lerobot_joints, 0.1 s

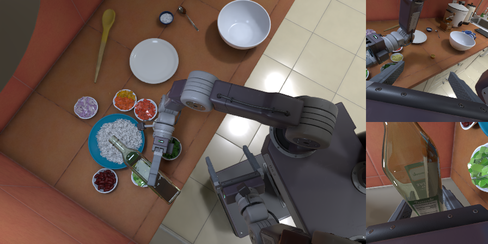R joints 42 89 75 83 88 99, 499 -232 140, 57 82 -7, 6 -12 -99, 62. L joints -40 42 133 122 55 5, 251 -207 224, -8 -84 -54, -100 10 0, 110. Torso joints 866. Camera 422 -152 1144, -9 -22 -97, -92 38 0
{"right_j1.pos": 41.7, "right_j2.pos": 89.5, "right_j3.pos": 75.2, "right_j4.pos": 82.6, "right_j5.pos": 88.1, "right_j6.pos": 98.5, "right_grip.pos": 56, "left_j1.pos": -39.7, "left_j2.pos": 42.1, "left_j3.pos": 132.9, "left_j4.pos": 121.6, "left_j5.pos": 54.6, "left_j6.pos": 4.7, "left_grip.pos": 100, "t1.pos": 866.3}

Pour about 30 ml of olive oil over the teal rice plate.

{"right_j1.pos": 41.7, "right_j2.pos": 89.3, "right_j3.pos": 75.4, "right_j4.pos": 82.6, "right_j5.pos": 88.1, "right_j6.pos": 98.4, "right_grip.pos": 47, "left_j1.pos": -39.7, "left_j2.pos": 42.1, "left_j3.pos": 133.0, "left_j4.pos": 121.7, "left_j5.pos": 54.7, "left_j6.pos": 4.6, "left_grip.pos": 100, "t1.pos": 866.5}
